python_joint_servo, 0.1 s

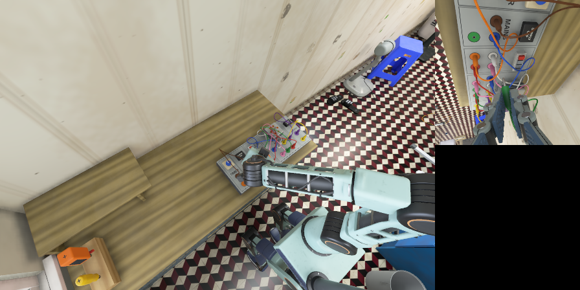R joints -24 2 7 124 -46 66 124, 416 11 207, 30 -59 -75, 92 38 6, 11. Torso joints 312. Base. Camera 248 396 952, 36 -30 -88, -58 -81 4
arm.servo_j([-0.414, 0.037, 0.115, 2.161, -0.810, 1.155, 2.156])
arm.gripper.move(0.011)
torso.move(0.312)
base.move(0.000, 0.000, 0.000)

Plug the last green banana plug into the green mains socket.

arm.servo_j([-0.509, 0.125, 0.187, 2.295, -0.945, 1.188, 2.423])
arm.gripper.move(0.006)
